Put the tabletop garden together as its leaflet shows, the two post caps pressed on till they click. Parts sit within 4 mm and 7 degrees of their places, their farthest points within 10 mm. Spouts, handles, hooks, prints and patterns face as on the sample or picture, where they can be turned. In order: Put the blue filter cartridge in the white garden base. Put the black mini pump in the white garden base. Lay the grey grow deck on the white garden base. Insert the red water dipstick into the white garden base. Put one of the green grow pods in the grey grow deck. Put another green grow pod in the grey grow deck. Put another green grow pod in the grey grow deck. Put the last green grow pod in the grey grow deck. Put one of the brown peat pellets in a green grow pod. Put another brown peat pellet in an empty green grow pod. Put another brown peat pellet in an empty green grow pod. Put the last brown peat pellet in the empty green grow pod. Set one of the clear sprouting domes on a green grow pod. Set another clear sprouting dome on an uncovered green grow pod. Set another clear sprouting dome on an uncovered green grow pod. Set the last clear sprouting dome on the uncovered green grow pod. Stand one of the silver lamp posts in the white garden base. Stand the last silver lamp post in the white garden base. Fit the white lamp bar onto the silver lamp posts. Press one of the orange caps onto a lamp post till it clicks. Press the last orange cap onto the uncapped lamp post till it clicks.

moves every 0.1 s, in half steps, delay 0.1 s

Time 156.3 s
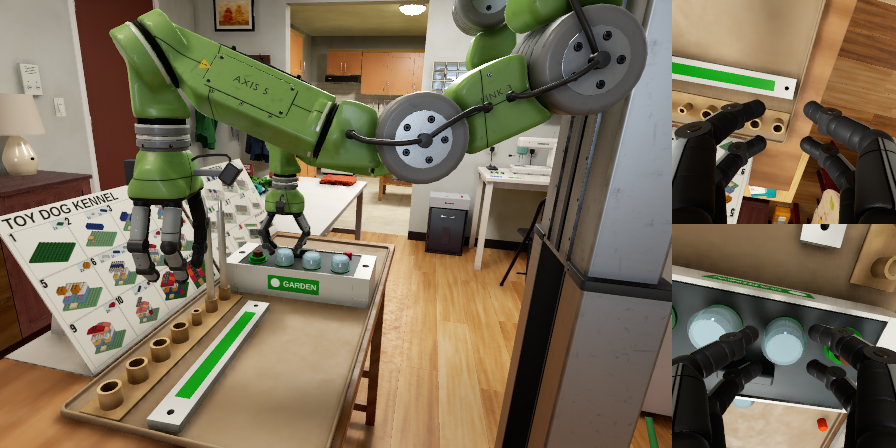C517 R472581474499600500400499499043t518471646i518530646m482529646r482470646e549522459 L448554366500600500496500400032t519524647i518476647m482476647r482524647e523510361

R530470554
R540496572
R547518583501498498500
R550532587501488498500
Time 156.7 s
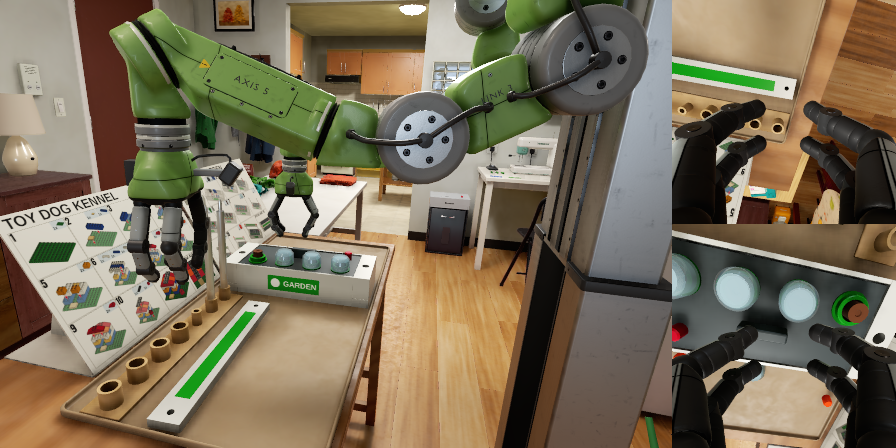C517 R480580489499600500400499499044t518470646i518530646m482530646r482470646e553522462 L449554366500600500496500400032t519524647i518476647m482476647r482524647e523510361

R546540585501480498500
R543548578501478498500
R540552569501478498500
R531554549501480498500
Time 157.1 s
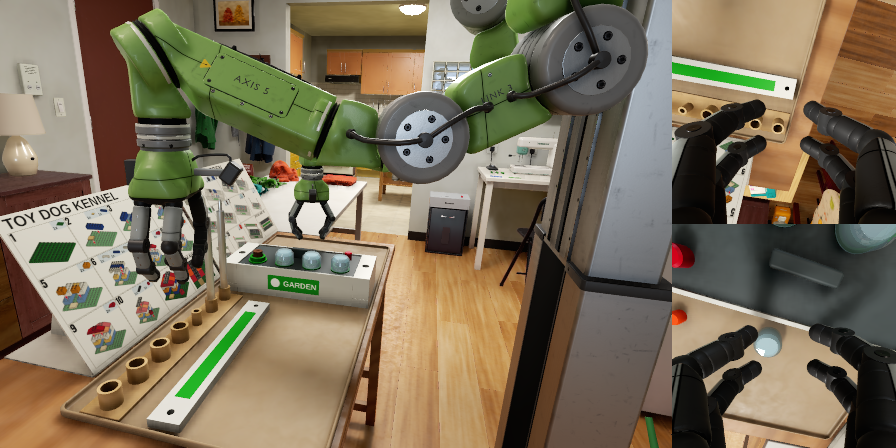C517 R489590506500600499401500483044t518470646i518530646m482530646r482470646e554523465 L449554366500600500496500400032t519524647i518476647m482476647r482524647e523510361

R518550532502484501500
R511538516502490501500
R505522503502494501500
R503510499
